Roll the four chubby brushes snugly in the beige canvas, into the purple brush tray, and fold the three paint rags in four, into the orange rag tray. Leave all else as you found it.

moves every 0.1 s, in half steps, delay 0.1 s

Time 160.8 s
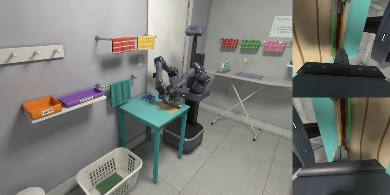C524 R557696662539583540442556441002e537597699 L581696638539583540558444559002e618597624

R500500500525500478500 L500498500525500476500
R500498500523500477500 L500500500524500475500
R500498500523500477500 L500500500522500479500
R499500502514500487500 L502500501514500487500
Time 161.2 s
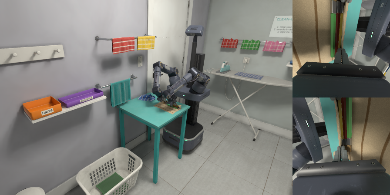C524 R557696661552566553454575452002e534610693 L581696638552567554547425547002e612610622

hold
R501498503500500500500
hold
hold
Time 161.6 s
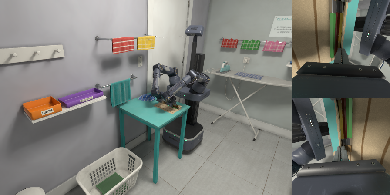C524 R557696661554564555455577454002e534612692 L581696638553564555545423546002e611611622

hold
R497498497 L497498497
R494500493 L492498492
R492500492 L491500492
R492500492 L492500492
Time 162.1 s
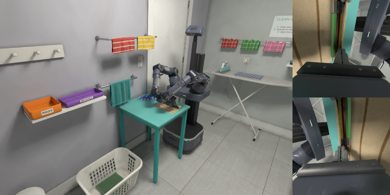C524 R555696660554564555455577454002e534613692 L579696636553564555545423546002e610613622

R495500496 L497500497
hold
hold
hold
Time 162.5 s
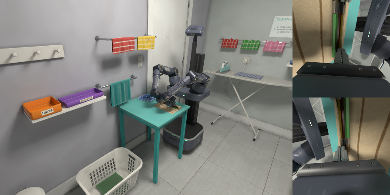C524 R554696659554564555455577454002e535614691 L579696636553564555545423546002e610613622

hold
hold
hold
R503494503500500500510 L503496503500500500510
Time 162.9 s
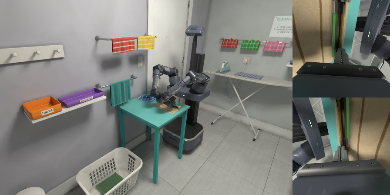C524 R554696659554564555455577454002e535614691 L579696636553564555545423546002e610613622

R507492505500500500519 L504492506500500500519
R508490508 L506490507
R506490507500500500528 L506490507500500500530
R506488507 L506490507
